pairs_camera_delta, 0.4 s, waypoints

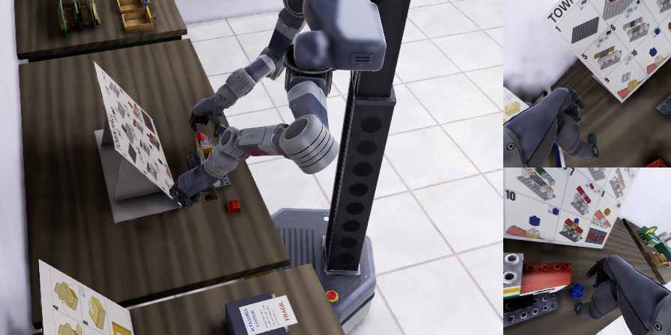R -145 -114 1848, -1 72 69, -93 -26 26, 35, tips 15 12 125, 15 81 125, 6 44 74, -9 40 66, -21 39 59. L -151 91 1557, -1 72 69, 99 -8 11, 34, tips 15 -13 110, 15 -81 111, 6 -43 74, -10 -40 66, -21 -39 60. Base. Camera 1243, 1 -72 -69

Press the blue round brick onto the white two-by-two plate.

R: position x=+0 y=+6 z=+6 grip=-7 thumb thumb_x=+0 thumb_y=+5 thumb_z=+0 index index_x=+0 index_y=-4 index_z=+0 middle middle_x=+0 middle_y=+0 middle_z=+0 ring ring_x=+0 ring_y=+0 ring_z=+0 little little_x=+0 little_y=+0 little_z=+0 | L: position x=-1 y=+0 z=+0 rotation rx=+0.1 ry=-0.1 rz=+0.1 grip=+1 thumb thumb_x=+0 thumb_y=+0 thumb_z=+0 index index_x=+0 index_y=+0 index_z=+0 middle middle_x=+0 middle_y=+0 middle_z=+0 ring ring_x=+0 ring_y=+0 ring_z=-1 little little_x=+0 little_y=+0 little_z=+0 | base forward=+0 left=+0 turn_left=+0.0
